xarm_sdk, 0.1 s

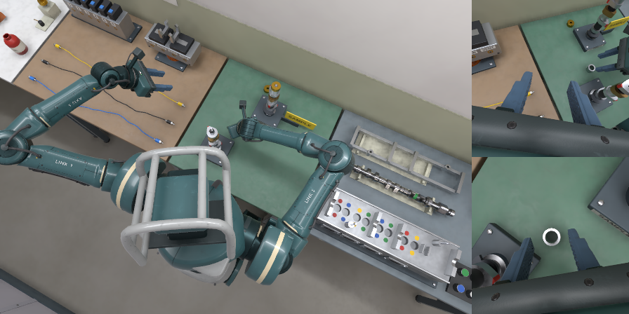R 427 68 78, 28 31 -91, 75 -67 0, 49. L 387 335 289, 58 -39 -72, -56 -83 0, 50. Base. Camera 35 -111 1162, 24 12 -96, 45 -89 0
right.set_servo_cartesian([427.2, 68.4, 77.7, 179.9, -24.7, 48.3])
right.set_gripper_position(379)
left.set_servo_cartesian([387.1, 334.6, 288.7, -179.9, -44.3, -34.0])
left.set_gripper_position(390)
base.move(0.0, 0.0, 0.0)

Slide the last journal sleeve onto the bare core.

right.set_servo_cartesian([429.0, 73.2, 51.6, 179.7, -25.2, 42.4])
left.set_servo_cartesian([387.1, 334.4, 288.8, -179.9, -44.4, -34.1])
base.move(-0.2, -0.1, 0.0)
